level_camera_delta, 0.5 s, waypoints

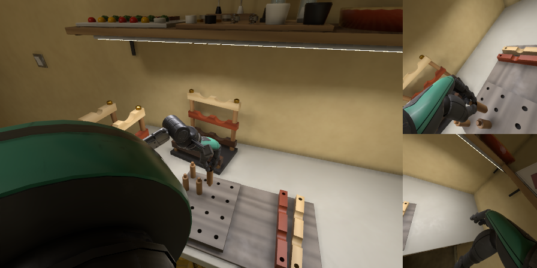R 429 194 93, 0 100 0, 82 0 57, 96, tips 15 -12 123, 21 106 124, 4 106 125, -13 107 122, -28 104 102. L 25 451 487, 3 100 2, -75 4 -66, 4, tips 15 -35 124, 24 -52 126, 6 -55 125, -10 -41 59, -21 -40 54. Base. Head 56 33. Camera 617, -1 55 84, 100 1 0

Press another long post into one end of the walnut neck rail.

R500500500 L454441583500474501496t501494498i499503499m501503499r500500500l501500500 B500500500
